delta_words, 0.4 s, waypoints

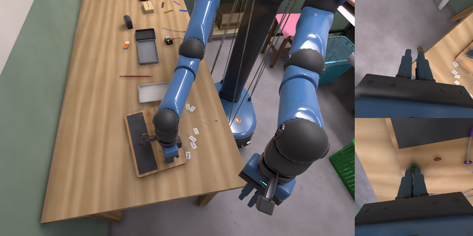R -29 708 257, 2 99 -16, -31 16 94, 7. L 179 508 84, -14 96 -25, -73 7 68, 14. Camera 739, 0 85 53, 100 0 0

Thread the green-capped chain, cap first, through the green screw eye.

R up 4 away 2 tipaway 0 open 1 L down 1 tipaway 0
